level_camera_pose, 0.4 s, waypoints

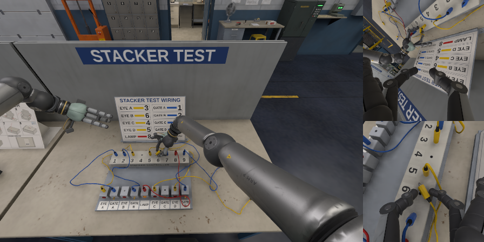R -134 723 458, -55 80 -24, -36 3 93, 22, tips 0 -21 145, 23 102 129, 0 19 146, -23 102 129. L -362 476 478, 72 65 22, -62 49 61, 23, tips 0 21 145, 23 -102 129, 0 -19 147, -23 -99 133. Base. Head 0 45. Camera 790, 0 71 70, 100 0 0
R466681365445580476464503593022t500500500i500500500m500500500r500500500 L410619369572565522438549561023t500500500i500500500m500500500r500500500 B500500500 E500500

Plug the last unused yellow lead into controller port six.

R467681365445580476464503593023m500500501 Lr500497497
